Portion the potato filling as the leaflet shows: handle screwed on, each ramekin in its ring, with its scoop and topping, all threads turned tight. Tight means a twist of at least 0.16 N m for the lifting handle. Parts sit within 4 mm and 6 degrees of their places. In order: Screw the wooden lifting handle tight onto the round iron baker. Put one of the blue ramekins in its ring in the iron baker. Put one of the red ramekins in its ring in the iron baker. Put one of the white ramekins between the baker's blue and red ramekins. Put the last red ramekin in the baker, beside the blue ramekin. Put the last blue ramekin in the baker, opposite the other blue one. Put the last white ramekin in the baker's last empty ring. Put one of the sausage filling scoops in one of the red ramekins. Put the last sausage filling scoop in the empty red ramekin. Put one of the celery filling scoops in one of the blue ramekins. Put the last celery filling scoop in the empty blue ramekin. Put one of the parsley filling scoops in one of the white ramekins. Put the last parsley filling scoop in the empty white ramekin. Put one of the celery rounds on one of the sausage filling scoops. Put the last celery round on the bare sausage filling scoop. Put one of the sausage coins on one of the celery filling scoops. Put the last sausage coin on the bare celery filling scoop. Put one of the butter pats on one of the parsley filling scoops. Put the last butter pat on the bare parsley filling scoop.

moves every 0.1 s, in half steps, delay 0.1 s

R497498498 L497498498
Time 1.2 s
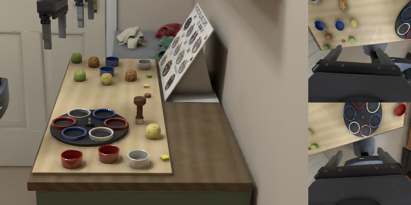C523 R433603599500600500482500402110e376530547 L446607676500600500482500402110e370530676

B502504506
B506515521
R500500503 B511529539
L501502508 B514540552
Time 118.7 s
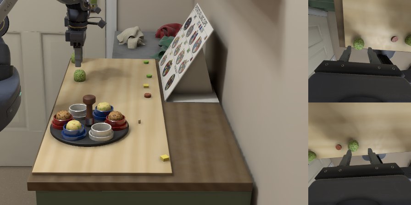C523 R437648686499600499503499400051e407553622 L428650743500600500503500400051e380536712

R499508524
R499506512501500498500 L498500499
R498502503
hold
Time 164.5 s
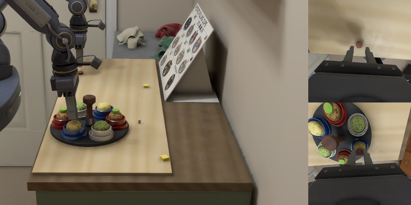C523 R448649570511599500503500400023e393531552 L436658707500600500503500400035e390536707

R498506499 L496528499
R498502499 L498518499
L498510499
hold
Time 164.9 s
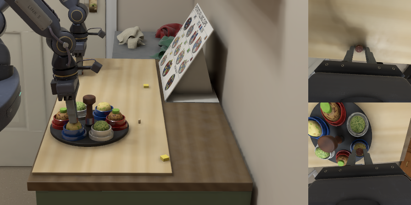C523 R448651570512599500503500400023e395532552 L435665707500600500503500400035e395538707

hold
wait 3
R497500500500500500511 L500500500500500500497
hold
hold
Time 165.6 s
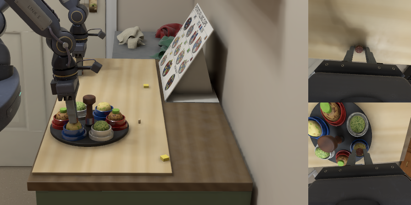C523 R448651570512599500503500400023e395532552 L435665707500600500503500400035e396539707

L498498499500500500497
hold
L498498499500500500497
L497498500
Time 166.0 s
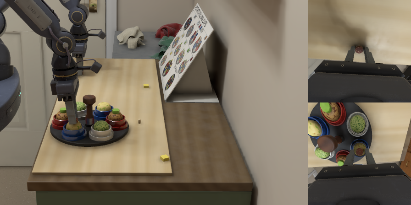C523 R448651570512599500503500400034e395532553 L436665707500600500503500400030e396539707

L497498500500500500497
hold
L498500499500500500497
hold
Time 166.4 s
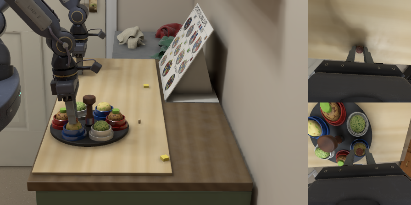C523 R448651570512599500503500400034e395532553 L435665707500600500503500400024e396539707

hold
R500488500 L499490494
R501470498 L502474484
R519460492500496500500 L509464462
R546466480500492500500 L519464436
